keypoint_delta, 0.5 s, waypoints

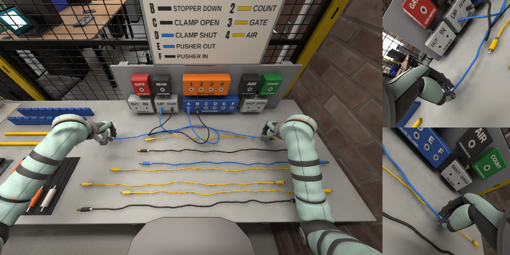R 320 503 346, 6 100 0, 16 0 99, 6, tips 12 29 104, 21 47 105, 5 49 106. L -341 505 346, -6 100 0, -7 0 -100, 6, tips 13 -29 104, 20 -46 105, 6 -48 105. Base. Head 0 45. Camera 552, 0 78 62, 100 0 0

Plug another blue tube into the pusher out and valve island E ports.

R474484475515498502499500490t502518493i498492496m499491495 L513483471489498502498500488t502482493i498509496m499510495 B500500500
